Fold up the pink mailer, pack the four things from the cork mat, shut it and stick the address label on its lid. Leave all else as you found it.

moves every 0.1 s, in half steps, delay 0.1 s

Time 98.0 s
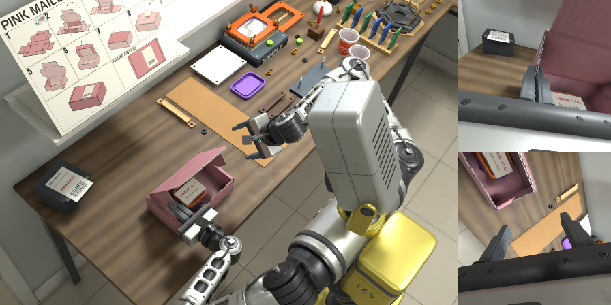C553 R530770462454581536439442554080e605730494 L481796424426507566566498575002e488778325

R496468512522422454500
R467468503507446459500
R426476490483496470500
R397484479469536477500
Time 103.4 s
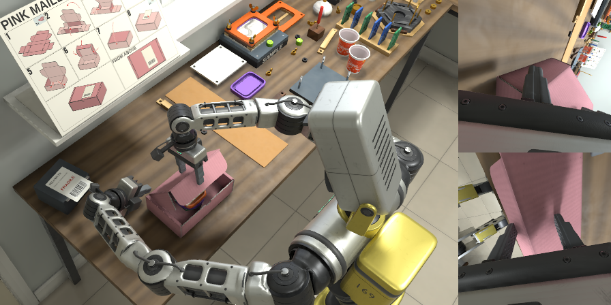C553 R495789441515598486428520566061e559738459 L466816450554556563538417541000e482765363

R506536500510500509500 L532510501
R505538502510500509503 L512504498
R503538503513500512500
R504538501519500517500
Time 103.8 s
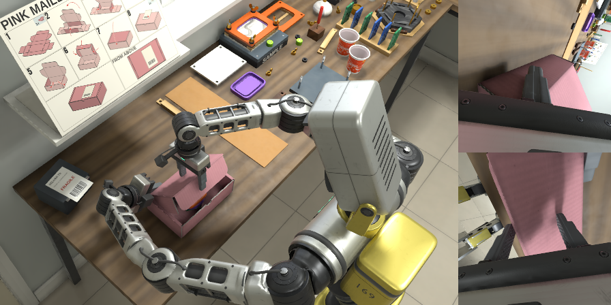C553 R496795441509599491427512567068e562741464 L472817451556555561538417541000e482766361

R506536500520500521500e521502529
R508536497520502521500
R509534497
R511536494503500501503
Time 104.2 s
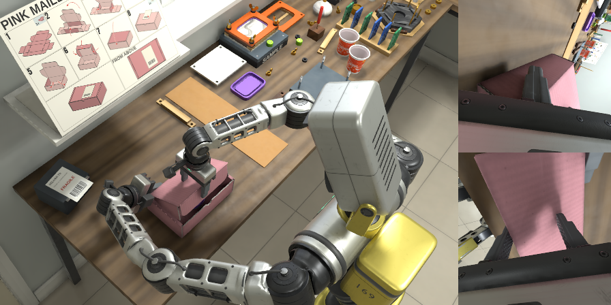C553 R497801439495600504427494568068e565742468 L472817451556555561538417541000e482766361

R513530493496500495500
R514520491494500494513
R516514490493500492500
R517510488493500492515
